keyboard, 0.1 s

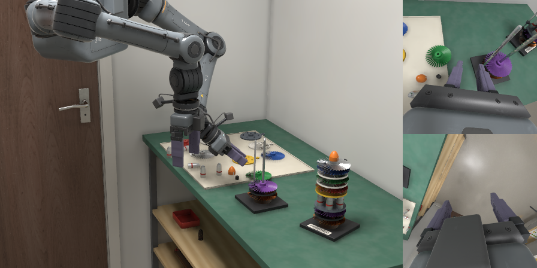R -37 584 1492, 0 100 0, -38 0 -92, 94. L 142 770 1936, 77 64 3, 4 0 -100, 34. Base. Camera 893, 0 33 94, 100 0 0

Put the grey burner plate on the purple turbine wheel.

L> a3 f2 w24
